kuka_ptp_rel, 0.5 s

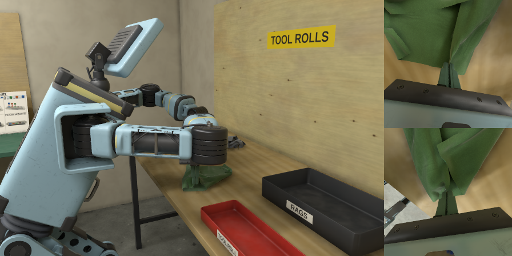R joints 120 41 -95 120 86 -85 15, 432 -148 35, 1 1 -100, 91 -42 0, 2. L joints 128 16 -105 88 97 -77 -45, 531 45 33, -1 0 -100, -91 42 1, 2. Torso joints 345. Base. Camera 11 -1136 501, 37 90 -24, 92 -39 -2

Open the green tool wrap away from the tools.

R: PTP_REL {A1 1.26, A2 -1.15, A3 1.20, A4 0.54, A5 1.87, A6 -1.29, A7 1.55}
R: GRIP(0.0)
L: PTP_REL {A1 1.51, A2 1.64, A3 0.75, A4 2.15, A5 0.94, A6 -1.21, A7 0.36}
L: GRIP(0.0)
SET_torso({t1 1.0})
